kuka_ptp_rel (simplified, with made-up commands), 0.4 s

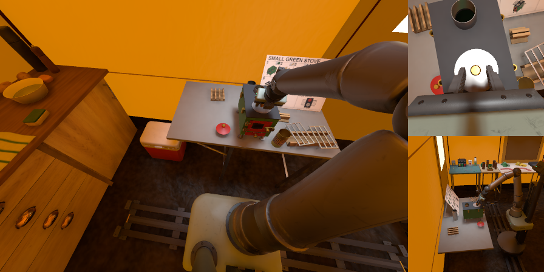R joints 64 9 62 122 -22 24 19, 528 -50 213, 50 -5 -87, -9 -100 0, 40. Torso joints 388. Base. Camera 4 159 668, 56 8 -82, 13 -99 0

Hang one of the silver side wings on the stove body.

PTP_REL {A1 6.60, A2 -2.76, A3 5.06, A4 0.14, A5 7.02, A6 0.96, A7 -6.68}
